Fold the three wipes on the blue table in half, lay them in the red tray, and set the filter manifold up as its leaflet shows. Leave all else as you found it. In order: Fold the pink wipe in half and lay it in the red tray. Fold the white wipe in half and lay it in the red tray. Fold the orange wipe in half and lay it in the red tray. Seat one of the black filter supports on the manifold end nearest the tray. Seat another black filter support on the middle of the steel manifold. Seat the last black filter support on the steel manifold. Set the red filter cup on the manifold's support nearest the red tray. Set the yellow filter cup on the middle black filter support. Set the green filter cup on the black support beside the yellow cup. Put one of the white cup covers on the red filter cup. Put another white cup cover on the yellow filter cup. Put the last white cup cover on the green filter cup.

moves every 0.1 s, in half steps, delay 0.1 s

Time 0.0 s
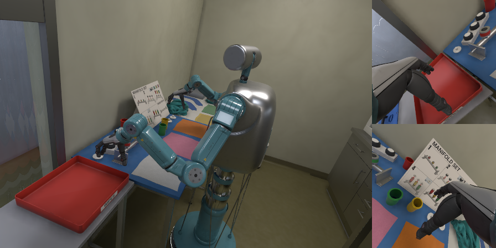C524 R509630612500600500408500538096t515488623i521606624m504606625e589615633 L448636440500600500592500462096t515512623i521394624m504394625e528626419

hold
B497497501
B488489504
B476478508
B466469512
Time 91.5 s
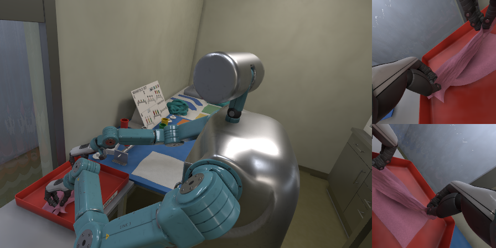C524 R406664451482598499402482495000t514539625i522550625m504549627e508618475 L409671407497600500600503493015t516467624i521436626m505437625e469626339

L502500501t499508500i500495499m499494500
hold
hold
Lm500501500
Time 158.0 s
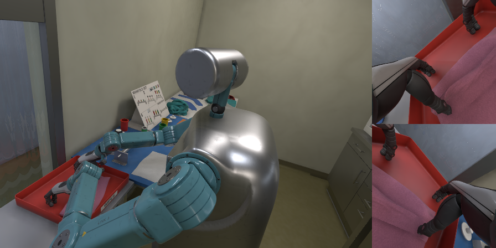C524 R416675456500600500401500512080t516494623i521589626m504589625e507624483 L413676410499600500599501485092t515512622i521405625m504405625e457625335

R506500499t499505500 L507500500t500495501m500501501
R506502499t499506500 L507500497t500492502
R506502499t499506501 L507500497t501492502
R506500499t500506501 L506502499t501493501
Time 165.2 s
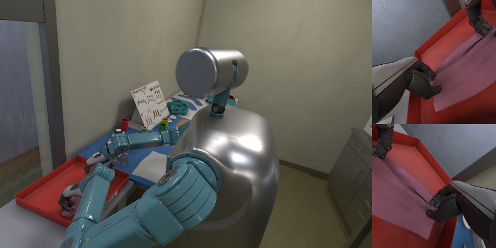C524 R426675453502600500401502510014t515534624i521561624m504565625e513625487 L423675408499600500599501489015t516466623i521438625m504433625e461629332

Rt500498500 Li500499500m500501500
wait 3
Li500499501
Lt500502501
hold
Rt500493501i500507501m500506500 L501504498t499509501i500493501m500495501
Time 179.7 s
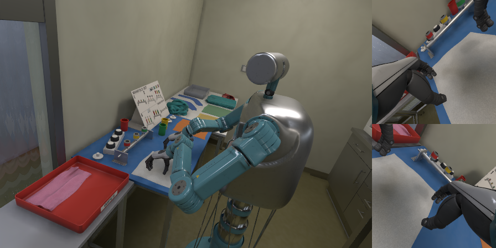C524 R511668517499600501405498532058t515510624i521583625m504583625e588631559 L495668470499600501595502468058t515489625i521417626m505416625e523625388

R501538498 L501538498
R500534500 L500534500e504504501
R499528502 L500530500
R500524500 L500522500
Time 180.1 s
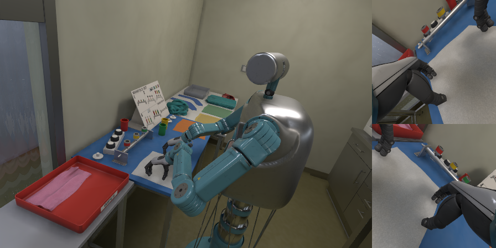C524 R511676517499600501405498532058t515510624i521583625m504583625e590632558 L495676470498600501595502468058t515489625i521417626m505416625e525627387

R500514500
L500504500
hold
Lt501501500
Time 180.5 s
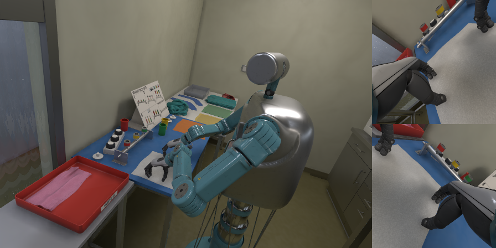C524 R511677516499600501405499532058t515510624i521583625m504583625e590633557 L495676470499600501595502468058t514489624i521417626m505416625e525627387

hold
Rt500506500i500495500m500495500 Lt501495500i500505500m500505500
hold
Ri500495500 L500502500
Rt500506500i500495500m500495500 Li500505500m499505500
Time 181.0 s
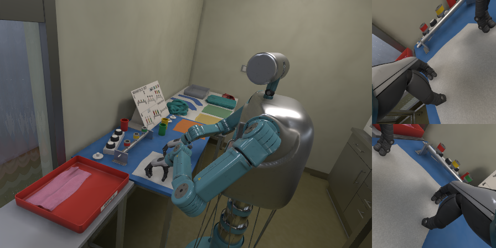C524 R511677516499600501405499532052t515512624i521578625m504579625e590633557 L495676470499600501595502468052t515488624i521421626m505421625e525627387

Ri500495500m500495500 Li500505500m499505500
R499502502t500501500i500495500m500495500 Lt501495500i500506500m500505500
Ri500495500m500495500 L500502500499498502500i500506500m500505500
Ri500495500m500495500 Li500506500m500505500
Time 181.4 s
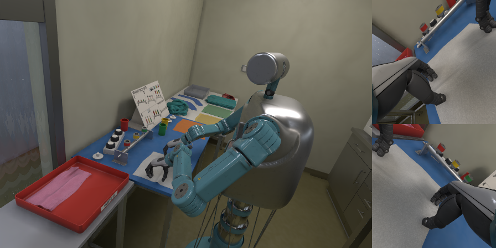C524 R511677516499600501405499532046t515511624i521572625m504573625e590633557 L495676470498600501595502468045t514488624i521429626m504427625e525627388

Ri500495500m500495500 Lt501494500i500506500m500505500
Ri500495500m500495500 L497502500i500506500m500505500
Ri500495500m500495500 Lt501494500i500506500m500505500
Ri500494500m500495500 Lt501498500i500506500m500505500
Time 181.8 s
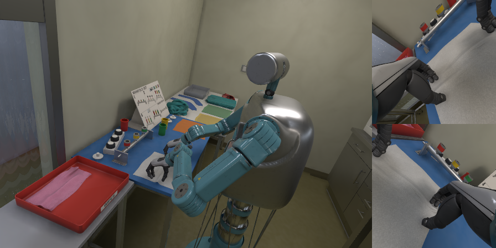C524 R511677516499600501405498532041t515511624i521567626m504568625e590633557 L495676470498600501595502468039t514487625i521435626m504432625e525627388

Ri500494500m500495500 Li500506500m500505500
Ri500494500m500495500 Li500506500m500505500
Ri500493500m500495500 Li500507500m500505500
Ri500493500m500494500 Li500508499m500505500
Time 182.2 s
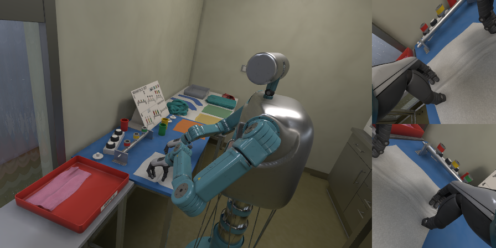C524 R511676516498600501405498532036t515511624i521562626m504563626e590633557 L495676470498600501595502468033t515487625i521440626m504438625e525627388

Ri500492499m500494500 Li500509499m500505500
Ri500491499m500494500 Li500509499m500505500
Ri500492499m500494499 Li500507499m500505500
Ri500493499m500494499 Li500506499m500506500
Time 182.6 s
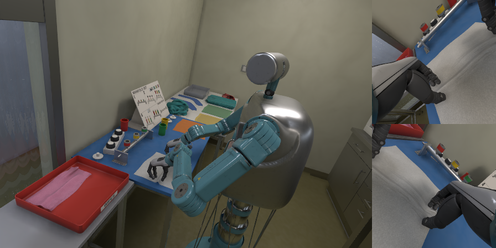C524 R511676516498600501405498532028t515512624i521554626m504556626e590633557 L495676470498600501595502468024t515486625i521449626m504443626e525627388

Ri500493498m500494499 Lm500506500
Rm500495500 Lm500506499
Rm500496500 Lt500493500i500499501m500502499
Rm500496500 Lt501481497i499506497m500505497
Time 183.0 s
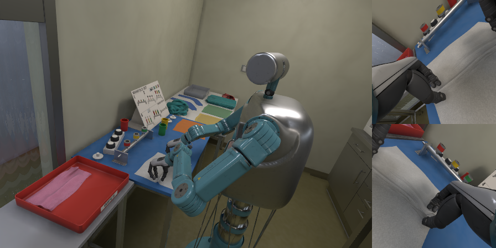C524 R511677516498600501405498532021t515513624i521548625m504550625e590633557 L495676470498600501595502468020t515485625i521453625m504448626e525627388

Rt501513499i499498499m500499499 Lt502469493i498515493m501508496
Rt502525496i498490496m501495497 Lt504462488i497520489m501512494
Rt503537491i498482491m501492495 Lm501510496
Rt503533489i498482490m501490495 Lt503470489
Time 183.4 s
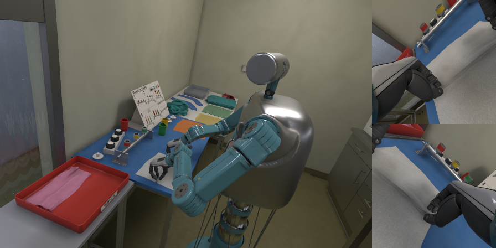C524 R511677516499600501405498532002t516528623i519543623m505545623e590633557 L495677470498600501595502468000t516472623i520458623m504458621e525627388

Ri499483490m501491496 Lt503470489m501506499
Rt502528490i498483491 Lt503469489m501506498
Rt502529489 Lt503469488
Rt502530489
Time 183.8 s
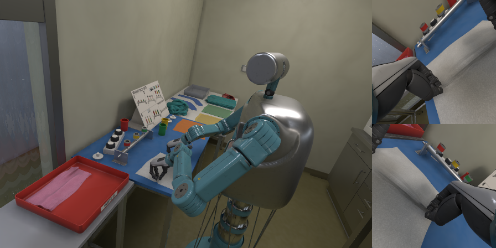C524 R511676516498600501405498532000t516528623i521543623m503544623e590633558 L495677470498600501595502468000t516470624i521456623m505458623e525627388

Rt502531488 Lt503469487
hold
hold
hold
hold
hold
Rt503531488
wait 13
L498502499
hold
hold
L498498499
L498496499
L499496502
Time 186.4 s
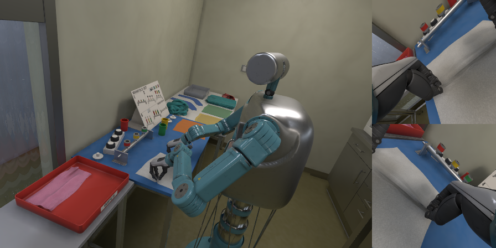C524 R511676516499600501405498532000t516528623i521543623m503544624e590633558 L495676469498600501595502469000t516470624i521456623m505458623e525627388

hold
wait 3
Lt502472489i498514492m500503497
Lt501485496i500499499m499490501
Lt499500500i500481502m499479503
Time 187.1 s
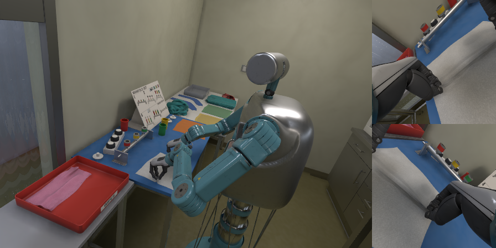C524 R511676516499600501405498532000t516528623i521543623m503544624e590633558 L495676470498600501595502468000t516469623i521455624m504456623e525627388

L498498499500500497500t499507501i500475503m499476503
L497498500t499512501i500475500m501479501
Lt499509501i500488500m501489500
Lt500503501m501496500
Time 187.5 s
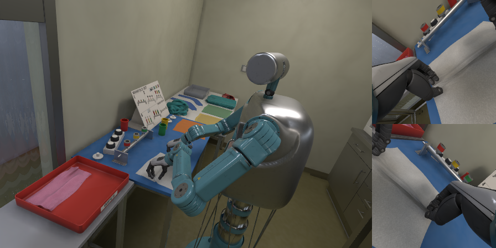C524 R511676516499600501405498532000t516528623i521543623m503544624e590633558 L495676470499600500595501468029t515475624i521430625m504432625e525627388

Li500501500
Lt500499500
L497500500i500501500
hold
L499500502500500497500
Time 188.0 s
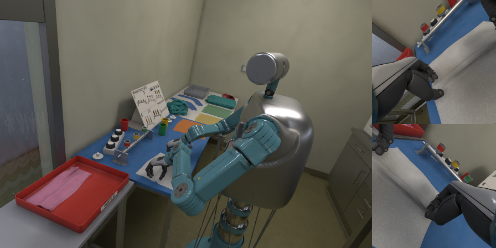C524 R511676516499600501405498532000t516528623i521543623m503544624e590633558 L494676470499600500595501468031t515476624i521430625m504430625e525627388

hold
L500500500500500500500
hold
hold
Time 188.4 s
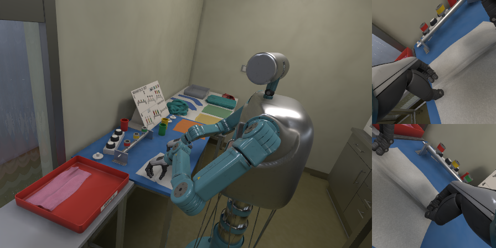C524 R511676516499600501405498532000t516528623i521543623m503544624e590633558 L494676470500600500595500468031t515476624i521430625m504430625e524627388

hold
L497504500
L496506502
L495506504
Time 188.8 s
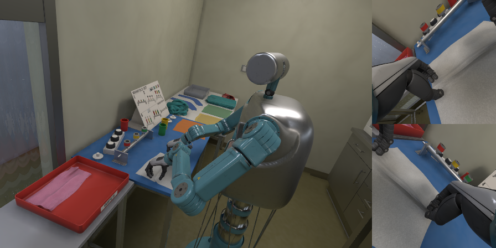C524 R511676516499600501405498532000t516528623i521543623m503544624e590633558 L494676470500600500595500468031t515476624i521430625m504430625e525627388

L496506502500500503500
hold
hold
Rt502531488 L497506500
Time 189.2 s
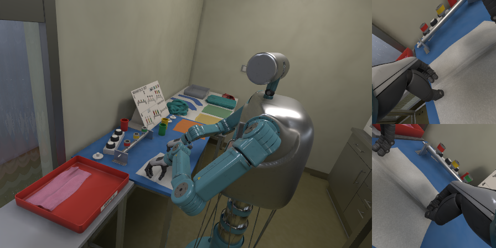C524 R511676516499600501405498532000t516528623i521543623m503544624e590633558 L494676470499600501595501468032t515477624i521430625m504430625e525627389

hold
hold
Lt499509500i500492500m500492500
Lt498518500i500485501m500488501
Lt498517500i500485501m500488501
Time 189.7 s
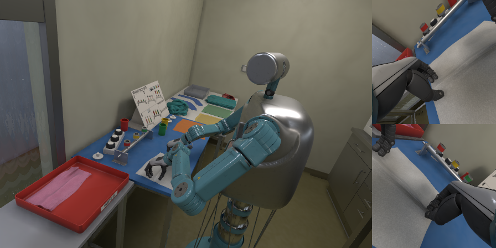C524 R511676516499600501405498532000t516529623i521543623m503544624e590633558 L493676470499600501595501468038t514479624i521426625m504427625e525627389

Li500487500m500487500
L504506498m500489499
hold
Lm500496500
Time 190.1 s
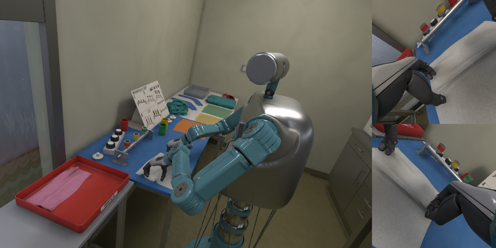C524 R511676516499600501405498532000t516529623i521543623m503544624e590633558 L493676471498600501595502468064t513491625i521411626m504413625e525627389

hold
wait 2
L504498498
L504490498
L500490500
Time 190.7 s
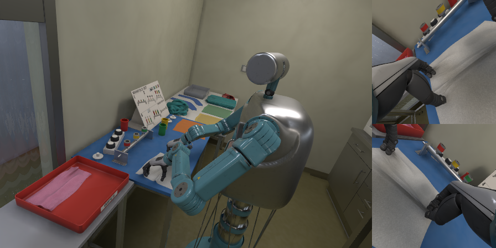C524 R511676516499600501405498532000t516529623i521543623m503544624e590633558 L494676470499600500595501468068t513494624i521410626m504411625e525627389

hold
hold
hold
Lt503495500i500505500m500506500
Lt503490500i500510500m500511500
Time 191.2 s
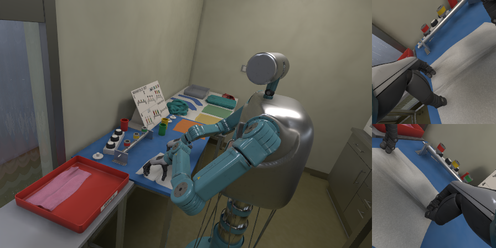C524 R511676516499600501405498532000t516529623i521543623m503544624e590633558 L494675470499600500595501468068t513494624i521411626m504412625e524627389

Lt502489500i500511500m500512500
Lt501489500i500511500m500512500
Lt500490500i500512500m500512500
Lt500491500i500511500m500505500
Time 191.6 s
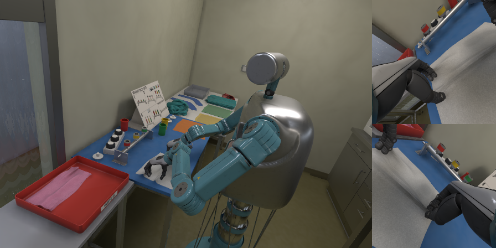C524 R511676516499600501405498532000t516529623i521543623m503544624e590633558 L494675470499600500595501468040t515481625i521425626m504427626e524627389

Lt500492500i500506500m500505500
Lt500497500i500503500m500503500
Lt500500499i500502500m500501500
Lt500493498i500507498m500504499
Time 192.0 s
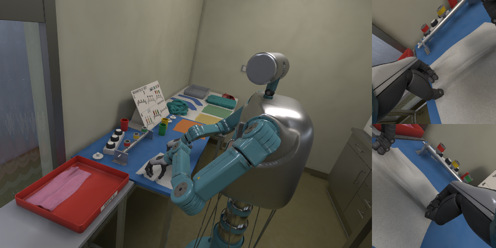C524 R511676516499600501405498532000t516529623i521543623m503544624e590633558 L494675470499600500595501468028t515475624i521433626m504432625e524627389

Lt500499500i500501500m500501500
Li500499500
Lt500502501
L502502501
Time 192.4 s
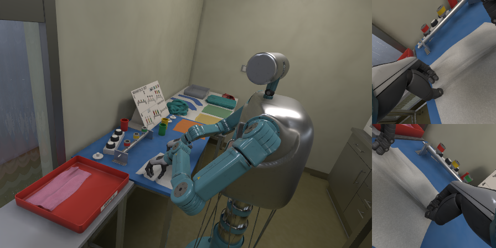C524 R511676516499600501405498532000t516529623i521543623m503544624e590633558 L494675470499600500595501468026t515474624i521433625m504433625e524627389

hold
hold
L500500500
hold
L502500501
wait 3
L500502500500500497500
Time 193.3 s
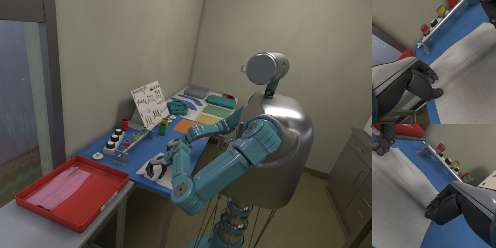C524 R511676516499600501405498532000t516529623i521544623m503544624e590633558 L494675471499600500595501468026t515474624i521433625m504433625e525627389

hold
L500500500500500500500
hold
hold
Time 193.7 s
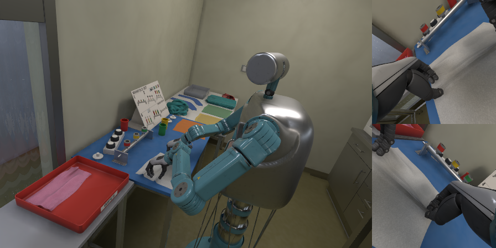C524 R511676516499600501405498532000t516529623i521544623m503544624e590633558 L494675471499600500595501468026t515474624i521433625m504433625e525627389

hold
L497502500t500504500i500496500m500495500
L496502502
L495502504i500496500
L493502503
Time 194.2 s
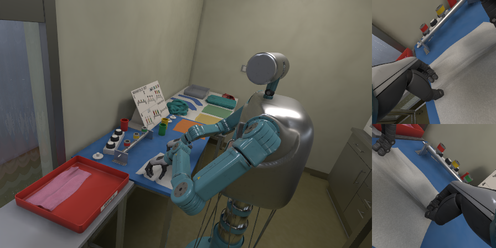C524 R511676516499600501405498532000t516529623i521544623m503544624e590633558 L494676471499600500595501468033t515477624i521429625m504428625e524627389

hold
hold
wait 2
L500502500
L500506500
